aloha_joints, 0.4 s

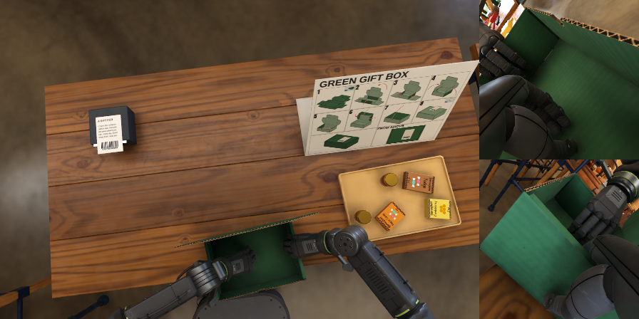R joints 45 53 -64 84 113 -63 -89, 466 -213 807, 4 15 -99, -14 98 15, 7, tips 14 32 103, 18 52 105, 3 52 105, -10 52 101, -23 52 92. L joints 55 24 -85 92 68 -45 -28, 447 -48 796, 12 -1 -99, 0 100 -1, 14, tips 13 -26 105, 18 -52 105, 4 -52 105, -11 -53 102, -24 -54 92. Torso joints 730. Base. Camera 588 -64 1851, 16 -2 -99, -13 -99 0
[0.964, 0.421, -1.479, 1.611, 1.192, -0.784, -0.491, 0.17, 0.013, -0.026, 0.105, 0.018, -0.052, 0.105, 0.004, -0.052, 0.105, -0.011, -0.053, 0.102, -0.024, -0.054, 0.092, 0.783, 0.923, -1.123, 1.457, 1.966, -1.096, -1.555, 0.09, 0.014, 0.032, 0.103, 0.018, 0.052, 0.105, 0.003, 0.052, 0.105, -0.010, 0.052, 0.101, -0.023, 0.052, 0.092, 0.730, 0.000, 0.000, 0.000]

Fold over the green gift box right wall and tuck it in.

[0.957, 0.412, -1.488, 1.587, 1.189, -0.781, -0.503, 0.23, 0.013, -0.025, 0.105, 0.019, -0.062, 0.108, 0.004, -0.053, 0.105, -0.011, -0.052, 0.102, -0.023, -0.055, 0.092, 0.759, 0.898, -1.116, 1.403, 1.979, -1.091, -1.605, 0.05, 0.013, 0.034, 0.103, 0.018, 0.050, 0.105, 0.003, 0.052, 0.104, -0.010, 0.051, 0.102, -0.023, 0.050, 0.092, 0.730, 0.000, 0.000, 0.000]
